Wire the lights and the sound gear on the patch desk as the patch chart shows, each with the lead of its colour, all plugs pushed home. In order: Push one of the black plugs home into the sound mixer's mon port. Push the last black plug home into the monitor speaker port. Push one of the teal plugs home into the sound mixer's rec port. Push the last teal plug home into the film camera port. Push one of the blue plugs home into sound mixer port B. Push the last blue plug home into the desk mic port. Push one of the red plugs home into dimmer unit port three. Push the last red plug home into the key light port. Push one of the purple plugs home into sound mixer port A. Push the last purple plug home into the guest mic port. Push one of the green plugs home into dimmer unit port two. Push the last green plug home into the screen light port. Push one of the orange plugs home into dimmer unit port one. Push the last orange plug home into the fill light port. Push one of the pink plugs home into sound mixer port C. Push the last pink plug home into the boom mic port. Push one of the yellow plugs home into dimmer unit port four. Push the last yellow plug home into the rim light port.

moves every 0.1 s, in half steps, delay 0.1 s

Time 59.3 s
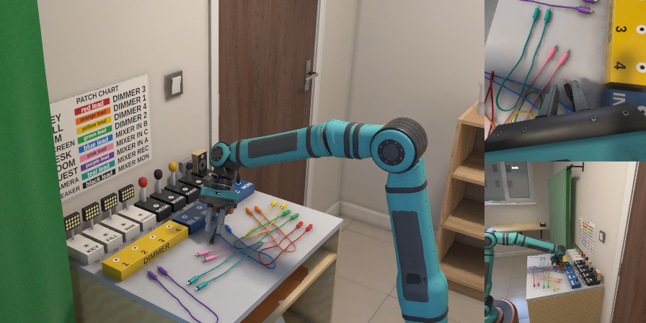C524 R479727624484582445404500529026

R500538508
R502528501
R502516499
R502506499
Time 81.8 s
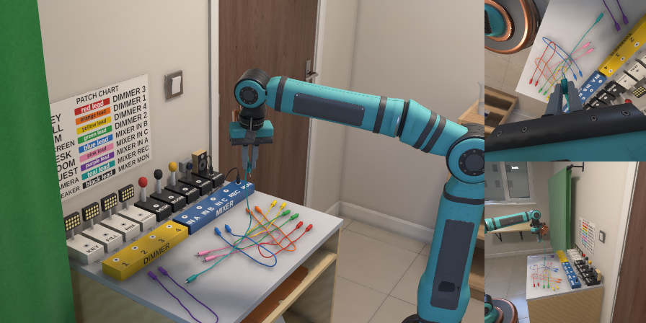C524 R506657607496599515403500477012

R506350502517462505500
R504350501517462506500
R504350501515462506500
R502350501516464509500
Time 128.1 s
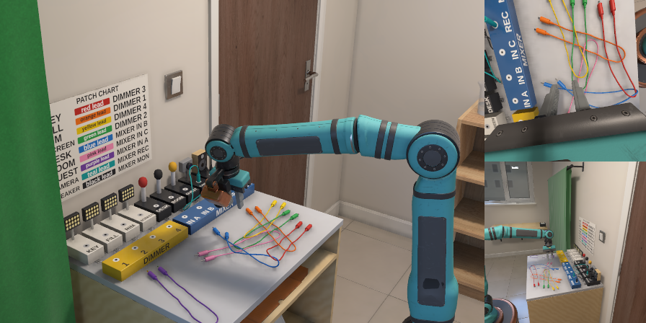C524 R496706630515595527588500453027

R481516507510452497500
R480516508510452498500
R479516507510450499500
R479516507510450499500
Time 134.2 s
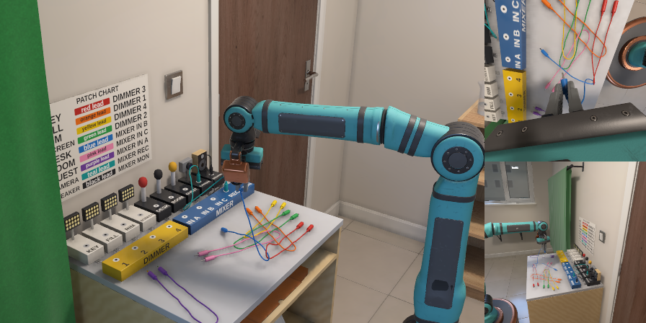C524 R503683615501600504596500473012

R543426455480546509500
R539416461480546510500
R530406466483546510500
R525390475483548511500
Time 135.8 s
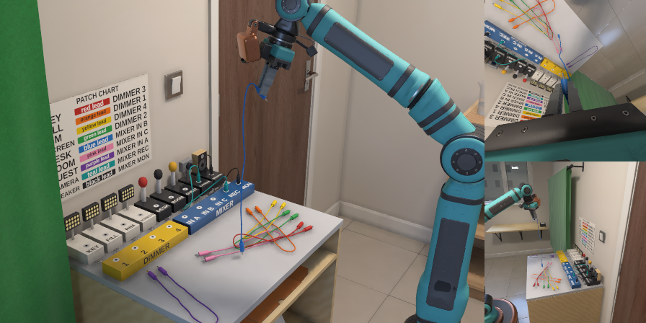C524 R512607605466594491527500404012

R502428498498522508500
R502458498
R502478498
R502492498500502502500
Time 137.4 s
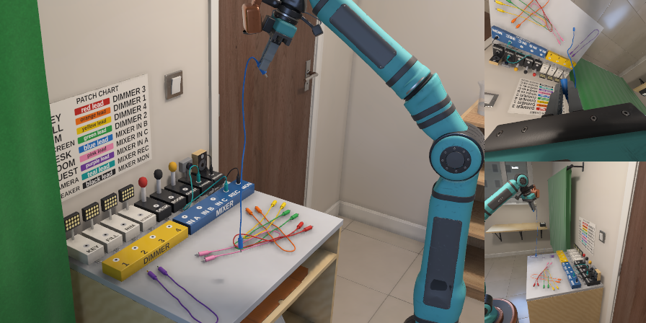C524 R512593605459591495512499401012

hold
hold
hold
hold
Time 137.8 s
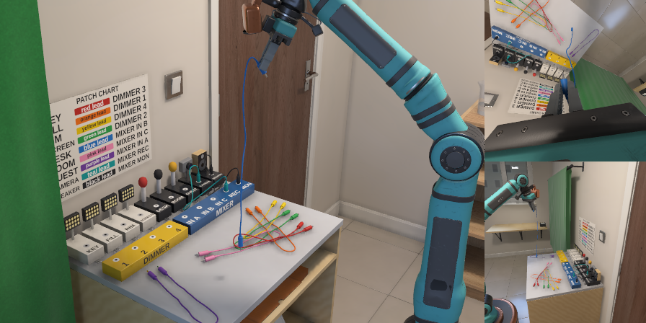C524 R512593605459591495512499401012

hold
hold
hold
hold
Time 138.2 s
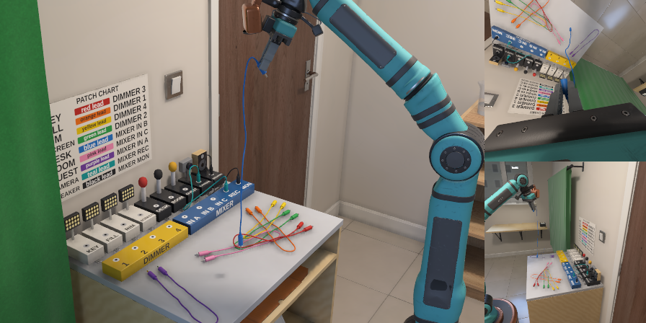C524 R512593605459591495512499401012

hold
hold
hold
hold
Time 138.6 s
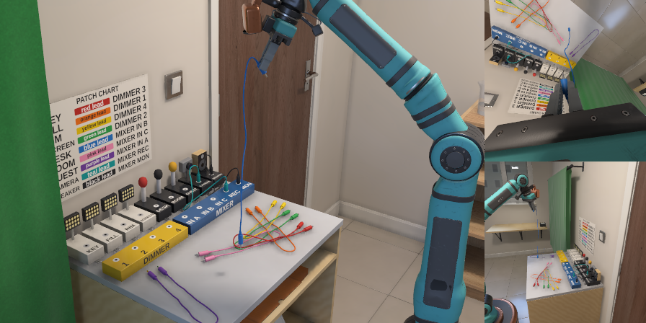C524 R512593605459591495512499401012

hold
hold
hold
hold
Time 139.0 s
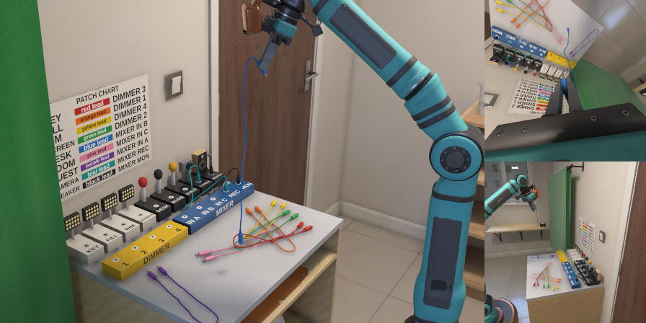C524 R512593605459591495512499401012

hold
hold
hold
hold
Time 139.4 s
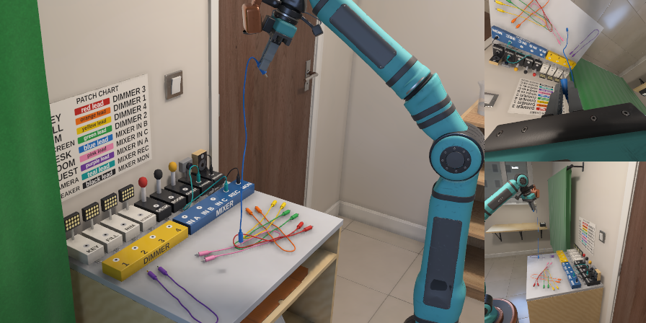C524 R512593605459591495512499401012

hold
hold
hold
hold
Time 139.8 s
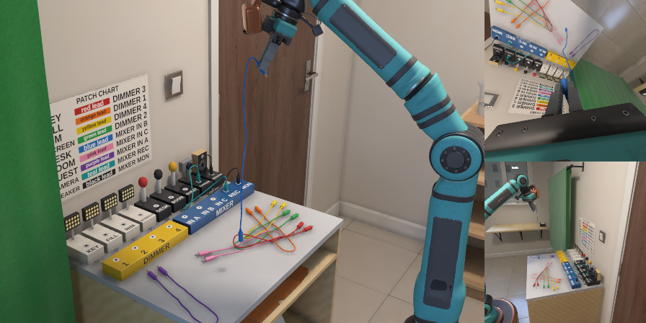C524 R512593605459591495512499401012

hold
hold
hold
hold
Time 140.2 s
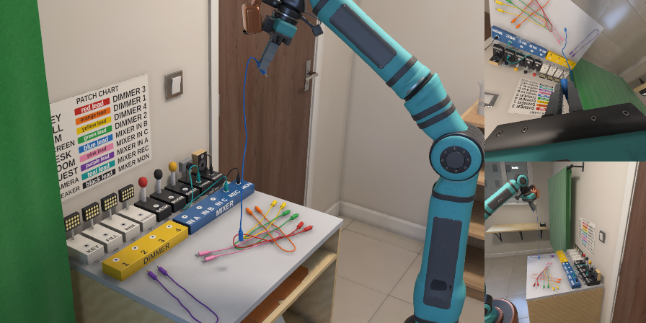C524 R512593605459591495512499401012

hold
hold
hold
hold
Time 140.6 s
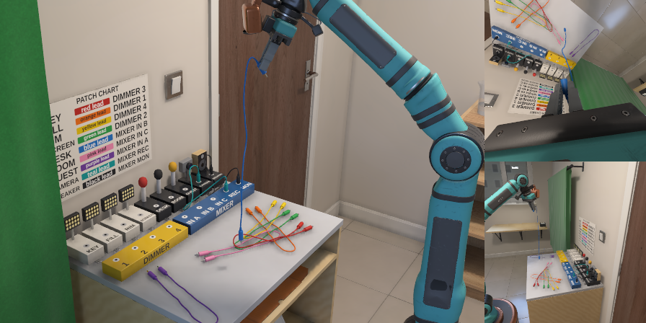C524 R512593605459591495512499401012

hold
hold
hold
hold
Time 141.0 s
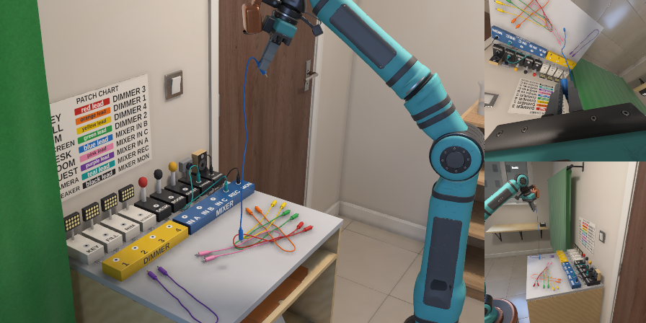C524 R512593605459591495512499401012

hold
hold
hold
hold
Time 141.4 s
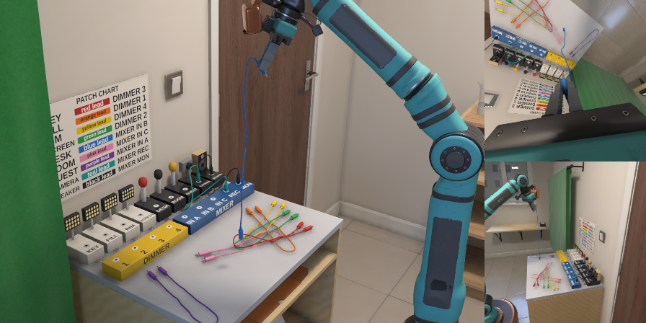C524 R512593605459591495512499401012

hold
hold
hold
hold
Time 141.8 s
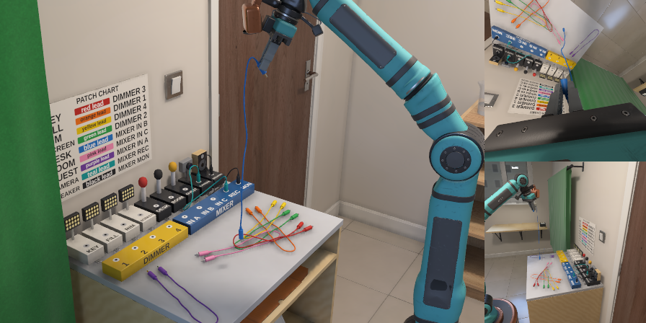C524 R512593605459591495512499401012

hold
hold
hold
hold
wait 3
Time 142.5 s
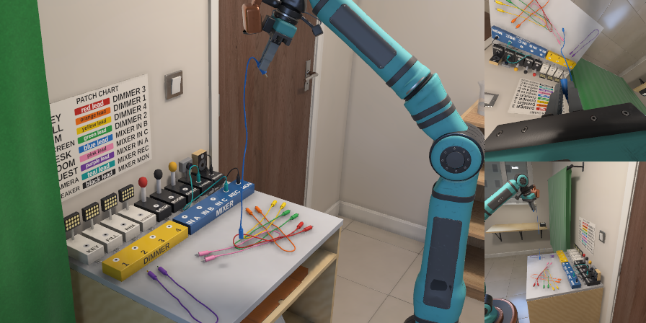C524 R512593605459591495512499401012

hold
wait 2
R501534472500510500500
R498570445500522500500
R491606433502530504500
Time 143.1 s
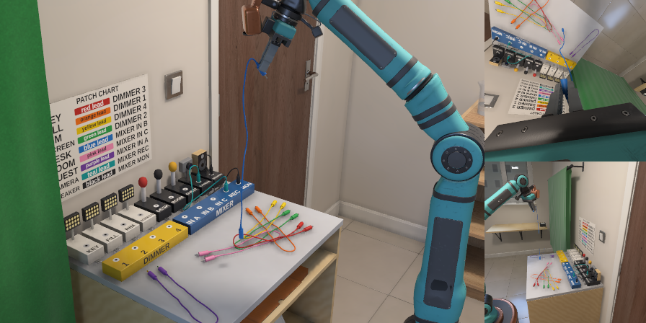C524 R511597602460591496508499400012

R482622442501534508500
R466624485502532514500
R452620529500530518500
R442606570503524522500
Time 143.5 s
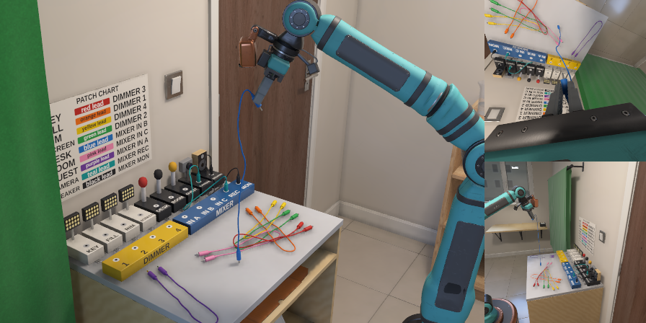C524 R507617597455589505490500401012

R439594593505520526500
R438588604506516525500
R440588605506516525500
R442592602506514523500
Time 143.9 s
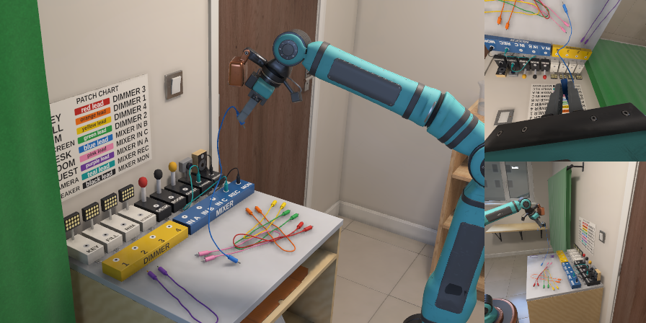C524 R496632612444582511480499402012

R443596602507514523500
R444600599507514523500
R446602598508514523500
R446604595508514521500
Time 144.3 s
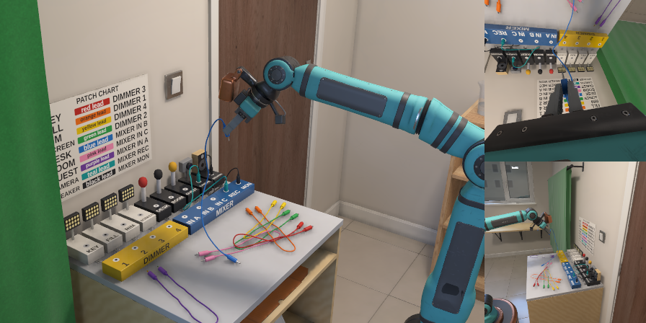C524 R487648628436575518473500404012

R450604593508512521500
R451608588506512521500
R454612586508512518500
R457618578506512517500
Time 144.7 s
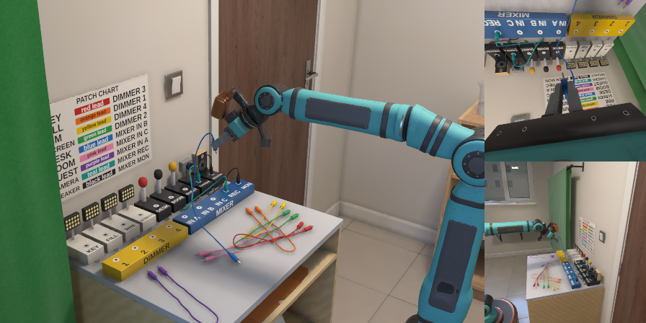C524 R479665642429566525467499406012

R460624574507510514500
R464630565506510515500
R469632559507508512500
R471634552507508512500
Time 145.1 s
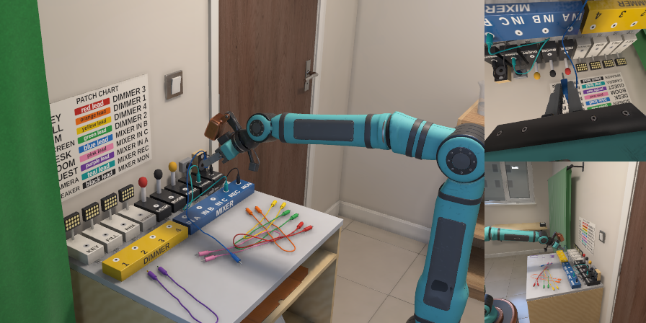C524 R472686653426560530462499408012

R475632549506508510500
R479624542504506509500
R485608535503506507500
R491586524
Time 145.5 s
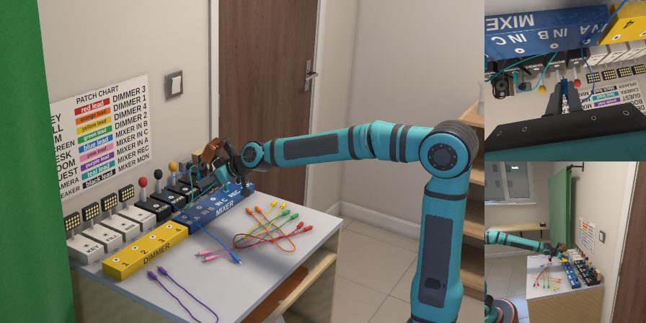C524 R468706660424555534459500409012

R497564512
R500540504
R503524501
hold
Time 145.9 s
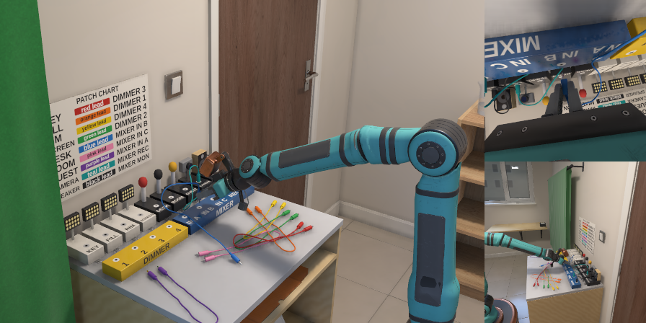C524 R467715662424554536458500409012

hold
hold
hold
hold
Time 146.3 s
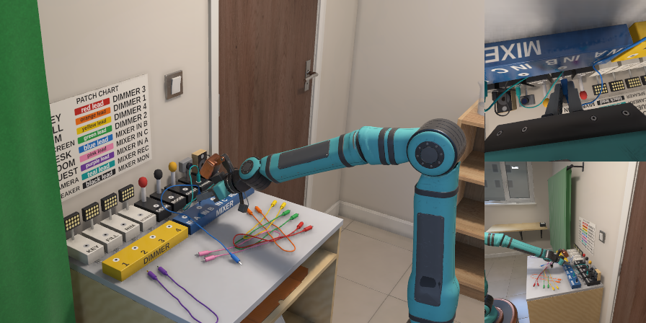C524 R467716662424554536458500409012

hold
hold
hold
hold
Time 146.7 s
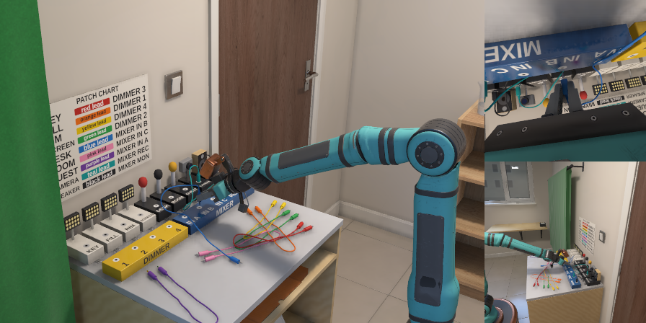C524 R467716662424554536458500409012

hold
R501504497502500504500
R501510497
R501514497502500504500
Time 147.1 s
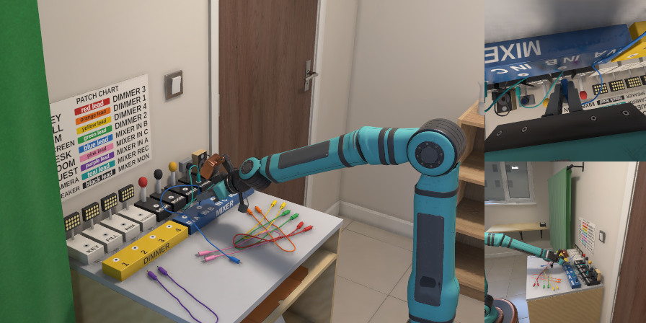C524 R467717662423553536458500409012

R502510499
R502510499501500502500
R502508499
hold
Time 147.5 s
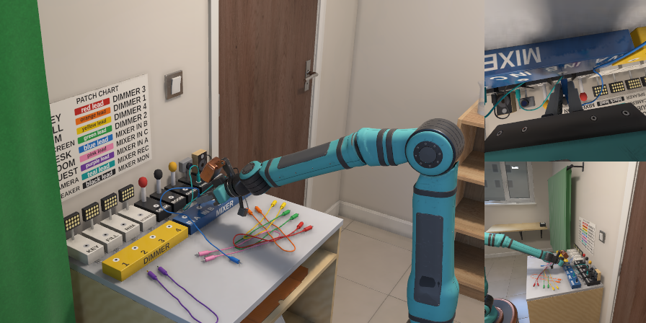C524 R467719662423552536458500409012

R503502501
hold
hold
hold
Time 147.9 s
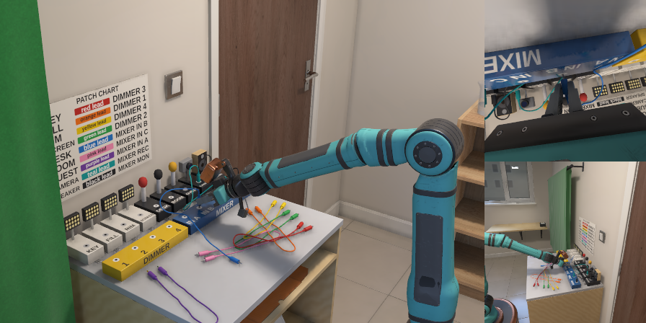C524 R467719662423552536458500409012

R503510501
R503520501
R503528501
R503528501
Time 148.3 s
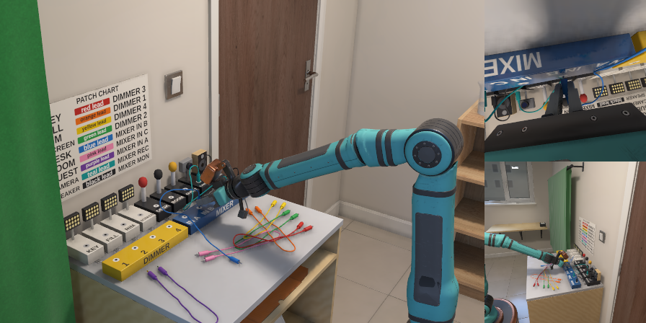C524 R467721662422552536458500409012

R503526501
R503524501
hold
hold
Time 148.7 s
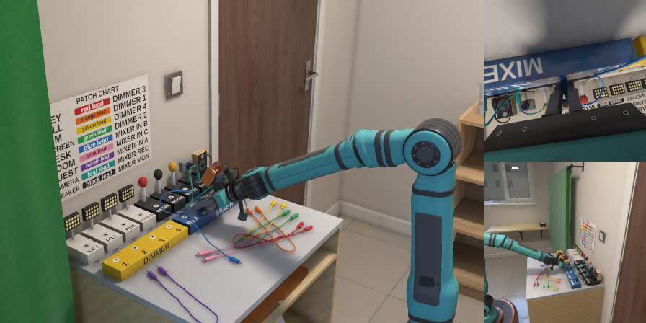C524 R467722662422551536458500409012

hold
hold
R503506501
R503496501
hold
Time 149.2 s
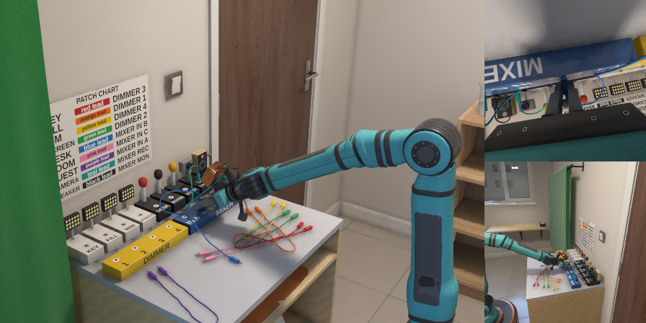C524 R467722662422551536458500409012

R503498501
hold
hold
R503498501500500500515
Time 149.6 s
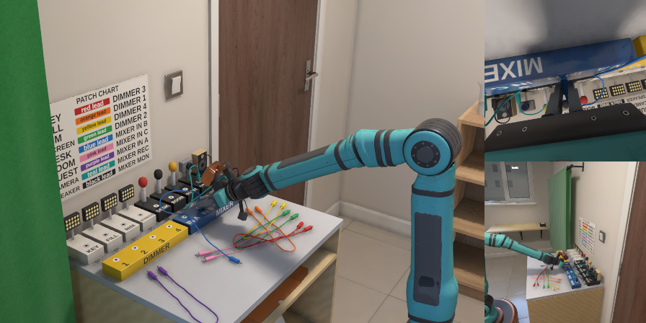C524 R467722662423552536458500409012

hold
hold
R502496499
hold
hold
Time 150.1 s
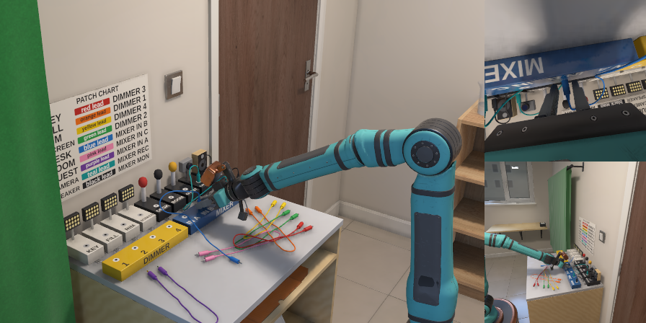C524 R467722662423552536458500409027

hold
R513480494499500498500
R525466488
R536450483498500496500
R540448481498500496500
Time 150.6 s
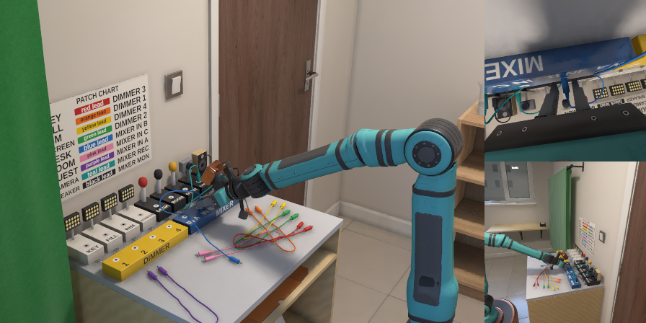C524 R469719661423553535458500409027

R534448482497500493500
R524450480495502489500
R518450481493502485500
R515452480493502485500
